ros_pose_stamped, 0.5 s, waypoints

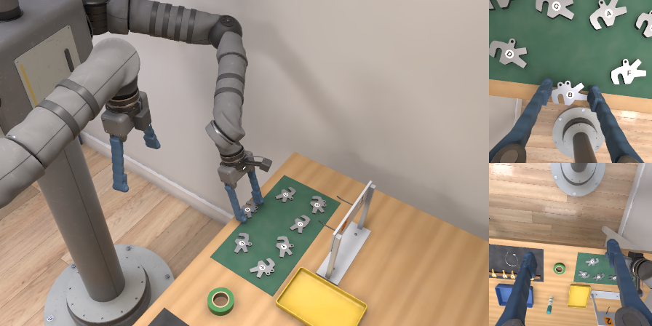R 399 -115 292, 0 0 -100, -7 100 0, 124. L 581 86 17, 31 -7 -95, -23 -97 0, 64. Camera 879 -654 965, -28 66 -70, 92 40 1
right_pose: {position: {x: 0.3994, y: -0.1151, z: 0.2920}, orientation: {x: 0.034, y: -0.999, z: -0.001, w: 0.000}}
right_gripper: {position: 0.1240}
left_pose: {position: {x: 0.5807, y: 0.0855, z: 0.0172}, orientation: {x: 0.981, y: -0.113, z: 0.158, w: 0.017}}
left_gripper: {position: 0.0636}

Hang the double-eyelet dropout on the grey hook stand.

left_pose: {position: {x: 0.6201, y: 0.0719, z: 0.0726}, orientation: {x: 0.881, y: -0.360, z: 0.301, w: 0.069}}
left_gripper: {position: 0.0611}
